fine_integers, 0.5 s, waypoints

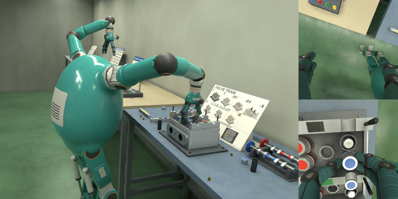R 296 -479 999, -7 0 -100, -96 27 7, 22, tips 0 -19 145, 12 21 147, -12 20 147. L 337 429 1256, 0 0 -100, 0 -100 0, 126, tips 0 75 145, 12 -74 147, -12 -74 147. Base. Camera -671 -1289 1400, 62 74 -24, 78 -63 7
29555,-47893,99857,18703,-24543,-613,2244,0,-1884,14519,1151,2098,14697,-1152,2043,14658,33704,42940,125567,31397,11,40,12610,0,7513,14545,1152,-7406,14655,-1151,-7406,14654,0,0,0

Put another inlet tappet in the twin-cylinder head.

29565,-47530,99687,18730,-24595,-605,791,0,-1262,14320,1152,1643,14593,-1151,1672,14601,33734,42925,125557,31409,21,4,12610,0,7513,14545,1151,-7405,14655,-1152,-7406,14654,18,-11,3
